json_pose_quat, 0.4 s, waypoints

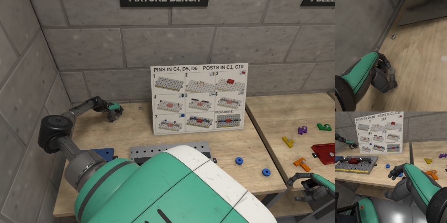R 494 -214 155, -44 54 -72, 77 63 1, 42, tips 15 18 124, 24 75 126, 6 75 125, -10 40 66, -21 39 60. L 403 675 -5, 0 0 -100, -100 -10 0, 10, tips 18 -29 106, 18 -64 107, 6 -44 70, -10 -40 62, -21 -39 56. Base. Camera -74 -30 888, 57 41 -71, 62 -78 4
{"right": {"position": [0.494, -0.214, 0.155], "rotation": [0.336, -0.395, -0.839, -0.164], "gripper": 0.042, "thumb": [0.015, 0.018, 0.124], "index": [0.024, 0.075, 0.126], "middle": [0.006, 0.075, 0.125], "ring": [-0.010, 0.040, 0.066], "little": [-0.021, 0.039, 0.060]}, "left": {"position": [0.403, 0.675, -0.005], "rotation": [0.000, 0.741, -0.671, 0.002], "gripper": 0.010, "thumb": [0.018, -0.029, 0.106], "index": [0.018, -0.064, 0.107], "middle": [0.006, -0.044, 0.070], "ring": [-0.010, -0.040, 0.062], "little": [-0.021, -0.039, 0.056]}, "base": [0.000, 0.000, 0.000]}

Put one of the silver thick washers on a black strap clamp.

{"right": {"position": [0.494, -0.214, 0.156], "ring": [-0.010, 0.041, 0.066]}, "left": {"position": [0.402, 0.671, 0.016], "rotation": [-0.002, 0.741, -0.671, 0.000], "gripper": 0.006, "thumb": [0.018, -0.031, 0.105], "index": [0.019, -0.061, 0.106], "middle": [0.006, -0.044, 0.066], "ring": [-0.010, -0.040, 0.059], "little": [-0.020, -0.040, 0.053]}, "base": [0.000, 0.000, -0.001]}
